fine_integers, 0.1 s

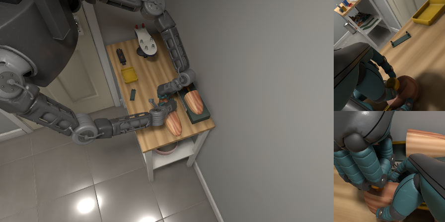R 451 152 32, -36 56 -75, 84 55 1, 46, tips 16 12 125, 21 72 125, 4 74 125, -13 74 121. L 442 157 83, 0 1 -100, 97 24 0, 8, tips 10 -30 125, 24 -63 126, 7 -44 70, -10 -42 61. Base. Camera 558 -513 1108, -7 49 -87, 98 21 4
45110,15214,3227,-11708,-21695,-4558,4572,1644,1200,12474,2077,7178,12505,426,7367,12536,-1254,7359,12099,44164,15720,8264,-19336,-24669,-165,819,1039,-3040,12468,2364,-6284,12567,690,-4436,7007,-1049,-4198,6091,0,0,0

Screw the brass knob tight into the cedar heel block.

45073,15197,3226,-11695,-21686,-4519,3068,1643,3701,12074,2096,5996,12243,453,6684,12394,-1233,7027,12035,44125,15732,8176,-19379,-24629,-162,0,798,-3884,12265,2400,-5386,12317,687,-4436,7018,-1048,-4197,6100,-8,-6,1
